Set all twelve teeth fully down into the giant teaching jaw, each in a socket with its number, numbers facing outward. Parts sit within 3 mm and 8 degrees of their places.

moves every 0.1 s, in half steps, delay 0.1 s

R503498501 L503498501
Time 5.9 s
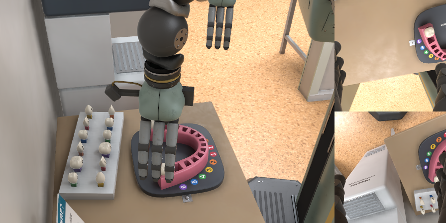C539 R541628501501600500488500401126t500425645i523574647m500574647r477574647e538532570 L502627382501600500512500599126t500576645i523426647m500426647r477426647e569525366

Li500498499r500498499
Li500490495r500490495
Li500486493r500486493
Li500480489r500480489
Li500485491r500485491
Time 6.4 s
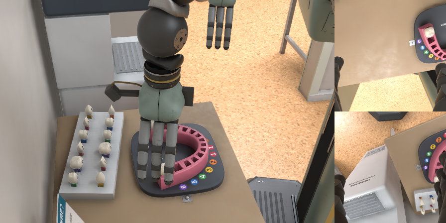C539 R541628500501600500488500401126t500425645i523574647m500574647r477574647e538532570 L502627382501600500512500599126t500576645i523415642m500426647r477415641e569525366

Li500487491r500487491
Li500491493r500491493
hold
hold
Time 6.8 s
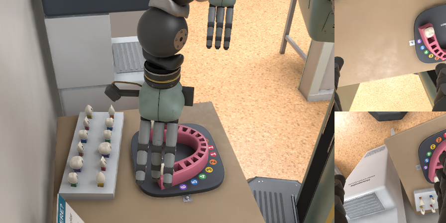C539 R541628500501600500488500401126t500425645i523574647m500574647r477574647e538532570 L502627382501600500512500599126t500576645i523399631m500426647r477399631e569525366

hold
L503496501500498500500
L504496498501496502500
L505496496502494504500
L506496493503490503500
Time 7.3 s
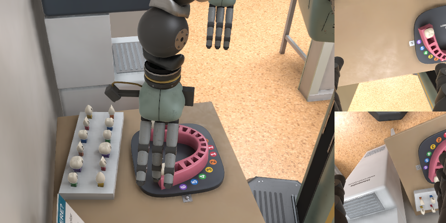C539 R541628500501600500488500401126t500425645i523574647m500574647r477574647e538532570 L502627382500600501510499599126t500576645i523398630m500426647r477398630e570525366

L507494491505488502500e512504493
L507494491506486504500e516504491
L507494491506484504500e519508488
L509496490508482503500e522512485
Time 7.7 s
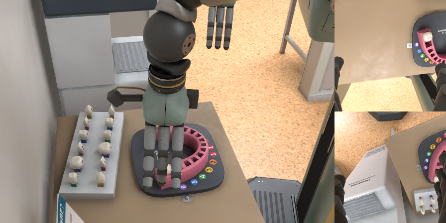C539 R541628500501600500488500401126t500425645i523574647m500574647r477574647e538532570 L503626379497600505500495600126t500576645i523398630m500426647r477398630e574526364

L510498487509480505500e525516481
L509498490510478504500e527520481
R503500503 L510500492512476504500e527522481
L509502494513476505500e527526481
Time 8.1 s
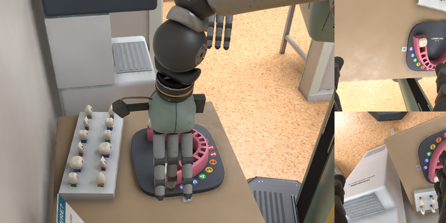C539 R541628500501600500488500401126t500425645i523574647m500574647r477574647e538532570 L504626377493599512484487598126t500576645i523398630m500426647r477398630e580530360

L506504500515476505500
L506506504517476504500
L503508507519474503500
L501510513520474502500
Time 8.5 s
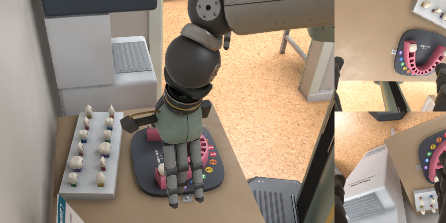C539 R541628501501600500488500401126t500425645i523574647m500574647r477574647e538532570 L505628377487597522467475591126t500576645i523398630m500426647r477398630e587536355

L500512517522476502500e518550480
L498514522522476500500e513556479
L498520527521476498500e506558483
L499524529521476494500e500558485
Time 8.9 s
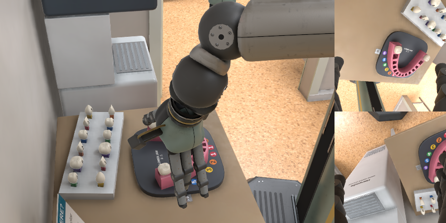C539 R541628501501600500488500401126t500425645i523574647m500574647r477574647e538532570 L504631381481592534451461578126t500576645i523398630m500426647r477398630e591546351

L500528532520476490500e493560488
L498532538519476488500e487560490
L495532541518478486500e482558492
L494530548517480484500e471552499
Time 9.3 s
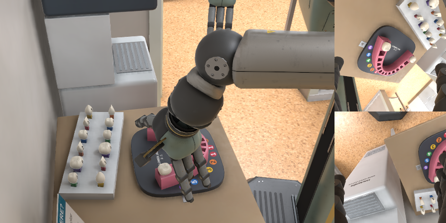C539 R541628501501600500488500401126t500425645i523574647m500574647r477574647e538532570 L503638389481587545435455561126t500576645i523398630m500426647r477398630e591559348

L491528553515482483500e465550499
L491524558512486482500e458546504
L488518561510488483500
L488516561508488484500
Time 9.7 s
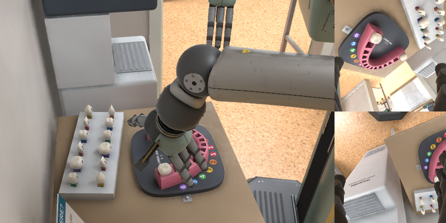C539 R541628501501600500488500401126t500425645i523574647m500574647r477574647e538532570 L500644401487584552422459547126t500576645i523398630m500426647r477398630e584569348

L486510562504490483500e449534512
L487506559502492484500e445518514
L486500555498492486500e444504516
L489502548494492485500e445498518
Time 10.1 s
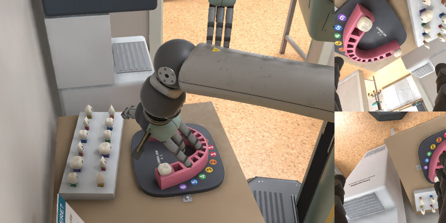C539 R541628501501600500488500401126t500425645i523574647m500574647r477574647e538532570 L497647413493584554414468539126t500576645i523398630m500426647r477398630e573576350

L490500543491494484500e440492522
L490496534490494487500e446488522
L490492528487492488500e449484523
L489492522485490489500e452476524
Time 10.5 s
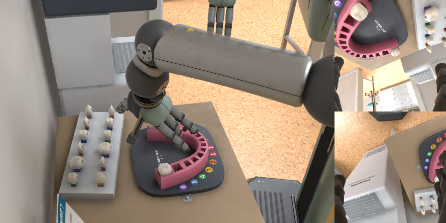C539 R541628501501600500488500401126t500425645i523574647m500574647r477574647e538532570 L494647422500588547409481536126t500576645i523398630m500426647r477398630e562574355

L489490515484490492500e457472526
L490486508483492494500e462470524
L490484502481492495500e463466526
L490484496479490496500e467464524
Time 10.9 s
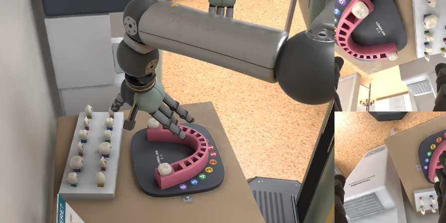C539 R541629501501600500488500401126t500425645i523574647m500574647r477574647e538532570 L491645424503593536406491532126t500576645i523398630m500426647r477398630e553568360

L489482489479488496500e469464525
L491482484480488498500e474462526
L491480482480488499500e480462521
L492480480481488501500e484466519
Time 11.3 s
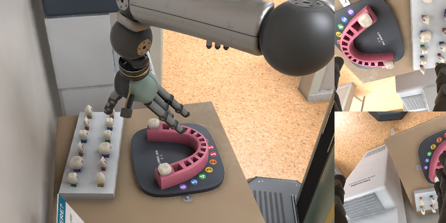C539 R541628501501600500488500401126t500425645i523574647m500574647r477574647e538532570 L488642420503598521403498524126t500576645i523398630m500426647r477398630e547560364

L494480479481490501500e486468519
L494480481483490500500e486472519
L494480481486490502500e488474518
L495484483487492501500e491476515
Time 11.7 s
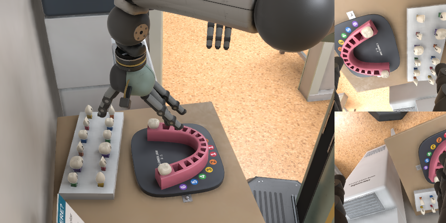C539 R541628501501600500488500401126t500425645i523574647m500574647r477574647e538532570 L486638415502600508401500516126t500576645i523398630m500426647r477398630e545553368

L497486486490494502500e493480514
L498486490492494501500e494484511
L501490493494496500500e495490509
L500494496
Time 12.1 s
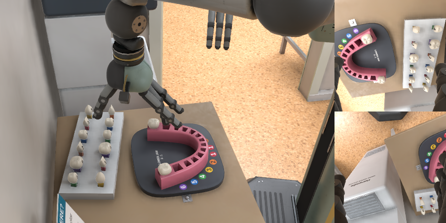C539 R541628501501600500488500401126t500425645i523574647m500574647r477574647e538532570 L485635411500600501401500511126t500576645i523398630m500426647r477398630e544549370

L502496499
hold
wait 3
L503496503
L504496505
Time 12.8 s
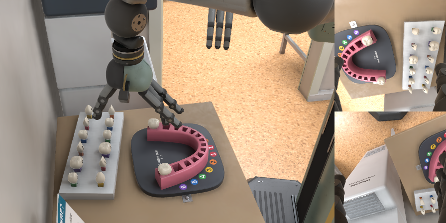C539 R541628501501600500488500401126t500425645i523574647m500574647r477574647e538532570 L485635411500600500401500511126t500576645i523398630m500426647r477398630e544548370

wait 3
Lt500497500m500503500
Lt500493500m500507500
Lt500491500m500509500e498490505
Lt500490500m500510500
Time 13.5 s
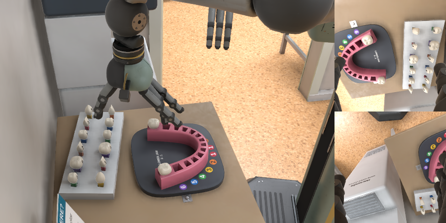C539 R541628501501600500488500401126t500425645i523574647m500574647r477574647e538532570 L485634411500600500401500511125t500572645i523398630m500430647r477398630e544548370

Lt500490500m500510500
Lt500492500m500511500
Lt500494500m500511500
Lt500494500m500511500
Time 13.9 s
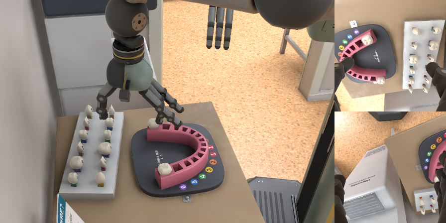C539 R541628501501600500488500401126t500425645i523574647m500574647r477574647e538532570 L485634411500600500401500511101t500561646i523398630m500442647r477398630e544546371

Lt500494499m500511500
Lt500493499m500511500
Lt500492499m500511500
Lt500491500m500512500
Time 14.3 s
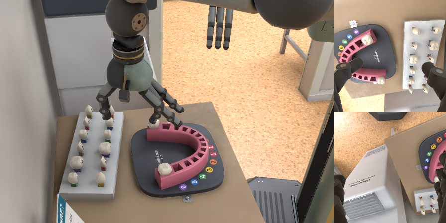C539 R541628501501600500488500401126t500425645i523574647m500574647r477574647e538532570 L485634411500600500401500511081t500554645i523398630m500456647r477398630e544547371

Lt500491500m500512500
Lt500491500m500512500
Lt500491500m500512500
Lt500491500m500506500
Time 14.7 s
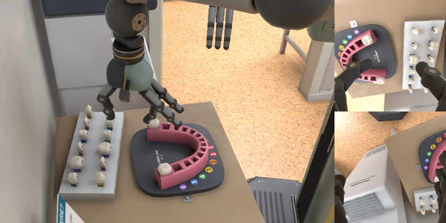C539 R541628501501600500488500401126t500425645i523574647m500574647r477574647e538532570 L485634411500600500401500511058t500545645i523398630m500469647r477398630e544547371

Lt500490500m500506500
Lt500489500
Lt500488500
hold
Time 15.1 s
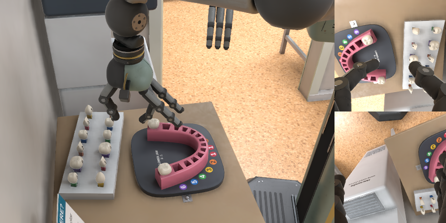C539 R541628501501600500488500401126t500425645i523574647m500574647r477574647e538532570 L485634411500600500401500511039t500535645i523398630m500478647r477398630e544547371

Lt500495498i500500499m500509497r500500499
Lt500499500i500499499m500500499r500499499
L502500504t500497500m500498500
L500504504t500496499i500498498m500503499r500498498
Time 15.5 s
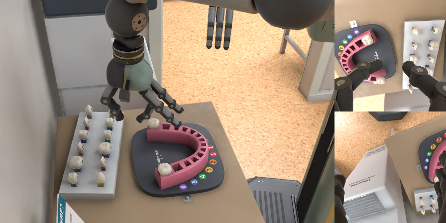C539 R541628501501600500488500401126t500425645i523574647m500574647r477574647e538532570 L485634411500600500401500511026t500527644i523400631m500483645r477400631e544547371

L498508505t500490497i500501501m500513496r500501501e491494510
L494512507t500499500i500498498m500498501r500498498
L492516507t500500501i500496497r500496497
L492518507
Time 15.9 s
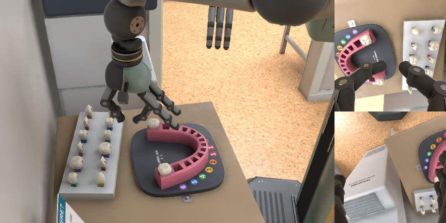C539 R541628501501600500488500401126t500425645i523574647m500574647r477574647e538532570 L484636412500600500401500511016t500521643i523401632m500487644r477401632e543546372

L492520507i500498498r500498498
L489522509
L487524512
L487526512
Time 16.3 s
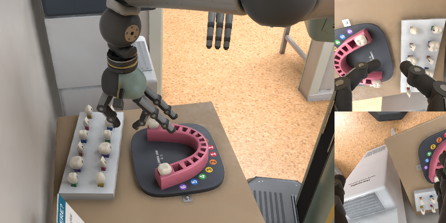C539 R541628501501600500488500401126t500425645i523574647m500574647r477574647e538532570 L481642413501600500401501511026t500523645i523398629m500479647r477398629e540548374

L486528512
L486528512
L485530511
L485532511
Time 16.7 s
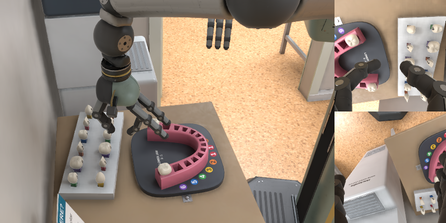C539 R541628501501600500488500401126t500425645i523574647m500574647r477574647e538532570 L478648416501600500401501511026t500523645i523398629m500479647r477398629e536550378

L484530513
L484530513
L484532513
L483532511
